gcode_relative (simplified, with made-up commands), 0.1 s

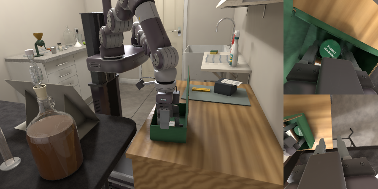R 428 -496 172, 0 -1 -100, 17 -98 1, 34. L 401 -343 19, 14 -30 -94, -90 -43 0, 66. Base. Camera 578 -1034 519, -37 84 -40, 92 38 -5

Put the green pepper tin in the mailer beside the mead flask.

T2 G91 G1 X0.0 Y0.1 Z11.0
